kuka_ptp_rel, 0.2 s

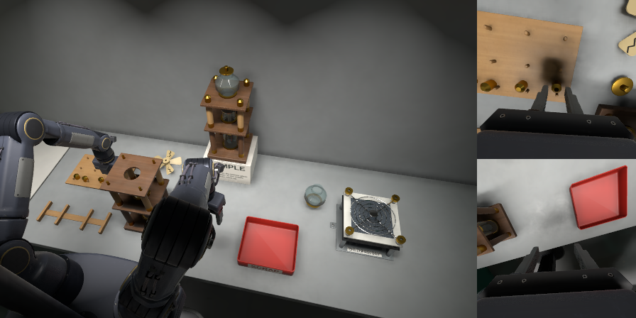R joints 15 3 14 124 -26 55 26, 328 -259 1051, 0 0 -100, -21 -98 0, 70. L joints -4 58 -13 84 -15 39 10, 540 222 846, -1 1 -100, 4 -100 -1, 33. Torso joints 586. Base. Camera -116 -468 1887, 63 15 -77, 21 -98 -2

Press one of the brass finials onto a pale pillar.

L: PTP_REL {A1 0.75, A2 1.36, A3 0.10, A4 -0.28, A5 0.12, A6 -1.48, A7 -0.03}
